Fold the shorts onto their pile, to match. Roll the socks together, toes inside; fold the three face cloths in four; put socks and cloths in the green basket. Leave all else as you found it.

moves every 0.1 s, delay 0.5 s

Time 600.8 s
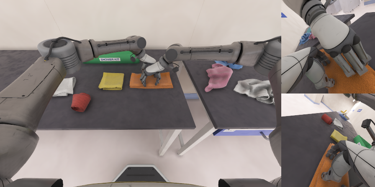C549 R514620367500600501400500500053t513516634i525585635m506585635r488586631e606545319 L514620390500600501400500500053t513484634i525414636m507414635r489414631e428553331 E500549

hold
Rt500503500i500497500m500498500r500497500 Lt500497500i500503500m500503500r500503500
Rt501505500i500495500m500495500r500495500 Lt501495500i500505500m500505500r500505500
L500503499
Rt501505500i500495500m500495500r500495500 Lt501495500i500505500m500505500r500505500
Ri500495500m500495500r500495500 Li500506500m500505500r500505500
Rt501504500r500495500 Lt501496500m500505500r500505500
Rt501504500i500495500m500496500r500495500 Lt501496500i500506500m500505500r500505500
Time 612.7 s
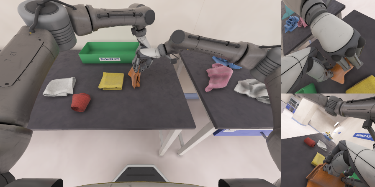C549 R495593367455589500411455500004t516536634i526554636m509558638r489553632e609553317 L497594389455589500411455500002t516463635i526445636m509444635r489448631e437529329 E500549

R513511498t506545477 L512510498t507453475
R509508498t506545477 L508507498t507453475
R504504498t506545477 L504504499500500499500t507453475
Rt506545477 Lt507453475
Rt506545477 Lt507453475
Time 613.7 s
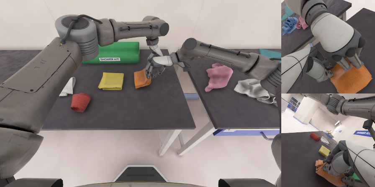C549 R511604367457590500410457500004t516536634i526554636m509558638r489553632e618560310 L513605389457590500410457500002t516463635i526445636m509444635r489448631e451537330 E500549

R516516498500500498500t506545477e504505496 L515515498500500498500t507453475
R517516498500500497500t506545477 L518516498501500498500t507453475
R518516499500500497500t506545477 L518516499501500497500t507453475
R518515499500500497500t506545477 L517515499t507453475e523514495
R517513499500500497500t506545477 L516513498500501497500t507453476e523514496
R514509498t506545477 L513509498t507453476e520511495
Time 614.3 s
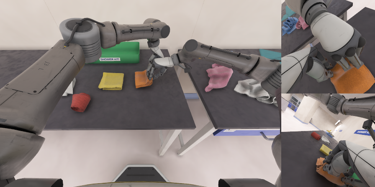C549 R514607367459591500409459500004t516536634i526554636m509558638r489553632e619561309 L516608389459591500409459500002t516463635i526445636m509444636r489448631e454540330 E500549

R510507498500500498500t506545477 L509506498500500498500t507453475
Rt506545477 L505503499t507453475
R501502499t506545477 Lt507453475
R500501499t506545477 Lt507453475m496515492
Rt506545477 Lt507453475
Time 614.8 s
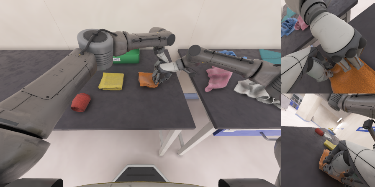C549 R524616367463593500407463500004t516536634i526554636m509558638r489553632e622563306 L526617389462593500407462500002t516463635i526445636m510443636r489448631e463546329 E500549

Rt506545478 Lt507454476
R500501498t504536484i495482491m497488492r500499498 L499501498500500499500t505463483i494520490m496510494r500495501
R501502498499500499500t501512496i499502499m498504497r500509500 Lt501488495i498499498m498496498r500484501
R502502499t498491500i500520500m499515499r500519500 L499501499500501499500t498511499i500483500m498482500r500471502
R502501499t498485500i500523499m499518498r500523500 L501500499t497516500i499480500m498486499r500479500
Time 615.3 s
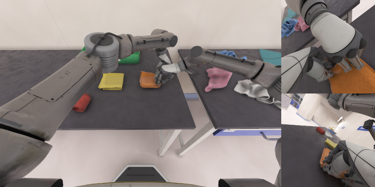C549 R527617367464593500407464500004t516536634i526554636m509558638r489553632e623563305 L529618390464593500407464500003t516463635i526445636m510443636r489449631e467548328 E500549

R502499499t497483500i499523498m499518498r500520499 L502499498t497519500i498479498m498483499r500488499
R503497499500500500500t498490500i499511499m499514498r500511500 L502498497t498515499i499489498m499491499r500497498
R504497499t500498500i500502500m499507499r500503500 L503498497t499507499i500494499m500496500r500498499
R505498499m500499500 L505498498t500499500i500499500
R507499499500500499500m500496501 L507498498501500499500t501496501i500501501
R508499499500500498500t500501500 L508498497501500498500i500502501
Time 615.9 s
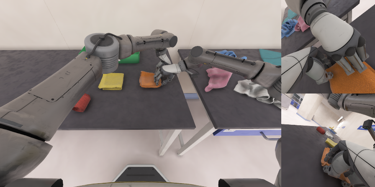C549 R528618367465594499406465500023t515531634i525570636m507570636r489570631e623563304 L530619390464593500407464500023t515469634i526431636m507428636r489424633e467549328 E500549

R508498499500500498500 L508498498500500497500
R509497499500500498500 L508498498t500499500
R510497499500500497500 L509497497500500498500
R510496499500500497500 L509495497501500497500
R508493499500500496500e500491501 L508493497501500496500
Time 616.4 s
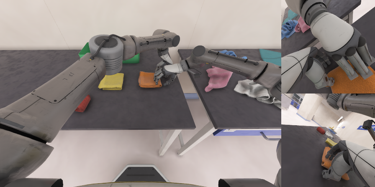C549 R531618367465594499406465500041t514522634i525579635m506581635r489580631e625563303 L533618390465594500406465500043t514480634i524419635m506421635r488421631e470549327 E500549

R506490499500500496500e500489501 L505490498500500496500
R503485499500500494500e498485503 L503485498500500494500
R501481499500500491500e496480506 L500480497500500491500
R497476499500500490500 L496474497500500490500
R495473499500500490500 L493472497500500490500e472489508
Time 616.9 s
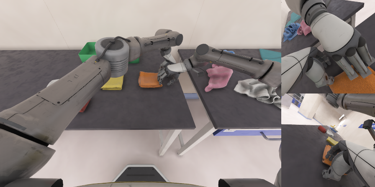C549 R536617367469595499405469500040t514523634i525579635m506579635r489580631e626561302 L538618390469595500405469500040t514478634i525421636m506421635r488421631e475550325 E500549

R497479499500500493500 L495477498500500493500
R499491499
hold
R500499500 L500500498
hold
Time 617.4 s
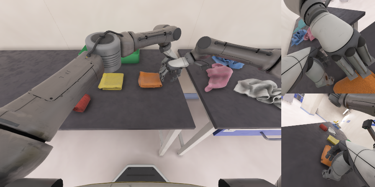C549 R538609367481598499402481500040t514523634i525579635m506579635r489580631e626551303 L540610390481598500402481500040t514478634i525421636m506421635r488421631e467546328 E500549

hold
hold
R498499499
R498499499
L498499498
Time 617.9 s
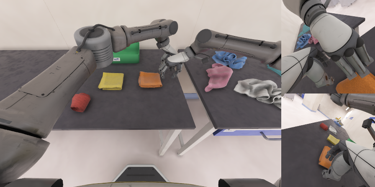C549 R538604367487599499401487500040t514523634i525579635m506579635r489580631e624547304 L540605389486599500401486501040t514478634i525421636m506421635r488421631e462543329 E500549

hold
hold
hold
L487496497500500499500t500503500i500497500m500497500r500497500
L473493497500499498500t499506500i500494500m500494500r500494500
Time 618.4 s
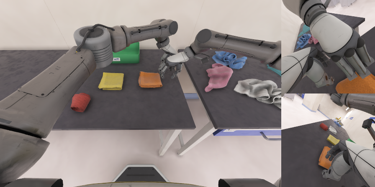C549 R538604367487599499401487500040t514523634i525579635m506579635r489580631e624547304 L540605389486599500401486500040t514478634i525421636m506421635r488421631e462543329 E500549

L459490498500499497500t499509500i500491500m500491500r500491500
L452489497t498511500i500490500m500490500r500489500e451493503
L450489496499500497500t498511500i500489500m500489500r500489500e450492500
L451489495499500497500t498511500i500489500m500489500r500489500
L451491495499499497500t498511500i500489500m500489500r500489500
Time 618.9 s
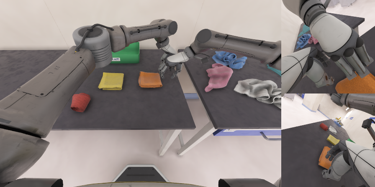C549 R538604367487599499401487500040t514523634i525579635m506579635r489580631e624547304 L538604389487599500401487501041t514478634i525421636m506420635r488420631e458543329 E500549

L451492494t498511500i500489500m500489500r500489500
L451493492499500498500t499508500i500492500m500492500r500492500e457499491
L452493488m500495500e458496488
L453494484500499499500e456496485
L453495481500499499500e456497483
